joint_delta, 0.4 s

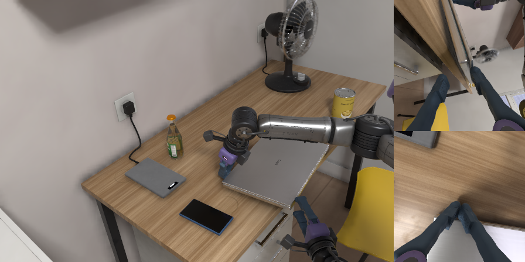R joints 76 39 -73 80 -112 79 32, 643 -262 24, 33 5 -94, 11 -99 -1, 0. L joints 52 -17 -104 79 -40 -65 7, 402 -295 3, 79 -62 1, -2 -1 100, 39. Torso joints 12. Camera 80 354 743, 61 -56 -56, -72 -69 -8

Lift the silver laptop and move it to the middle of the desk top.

R498515499528508522516501 L491496492462472498525501
